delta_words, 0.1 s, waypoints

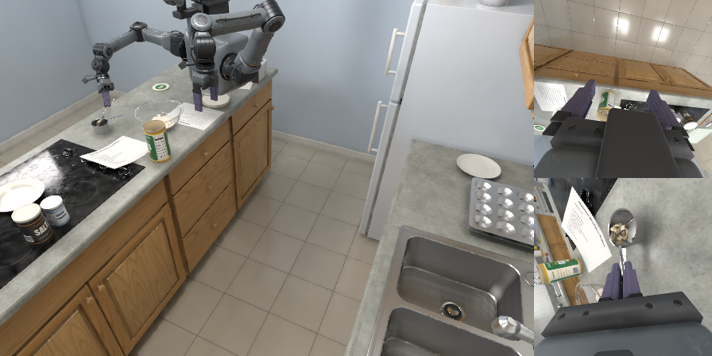R -840 935 1750, 18 75 -64, -58 61 54, 9. L -227 664 1258, -6 100 -2, -44 -5 -90, 94. Base. Camera 2036, 0 63 77, 100 0 0

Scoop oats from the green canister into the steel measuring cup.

R left 3 up 4 near 7 tipaway 2 cw 10 tipright 18 close 9 B500500500
